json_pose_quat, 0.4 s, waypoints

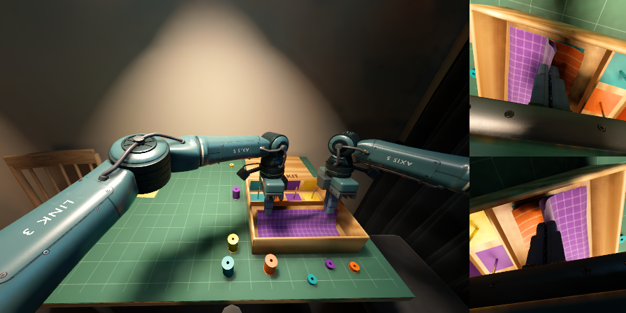R 447 -299 870, -20 0 -98, -98 0 20, 2. L 446 -109 869, -21 0 -98, 98 0 -21, 2. Base. Head -1 31. Camera 119 -1 1260, 86 -1 -52, -2 -100 0
{"right": {"position": [0.447, -0.299, 0.870], "rotation": [0.072, 0.704, -0.703, -0.070], "gripper": 0.002}, "left": {"position": [0.446, -0.109, 0.869], "rotation": [0.076, -0.705, -0.702, 0.073], "gripper": 0.002}, "base": [0.000, 0.000, 0.000], "head": [-0.015, 0.542]}

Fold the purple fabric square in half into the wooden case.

{"right": {"position": [0.475, -0.299, 0.842], "rotation": [0.093, 0.700, -0.702, -0.092], "gripper": 0.000}, "left": {"position": [0.474, -0.110, 0.841], "rotation": [0.095, -0.700, -0.702, 0.092], "gripper": 0.000}, "base": [0.000, -0.001, 0.000]}
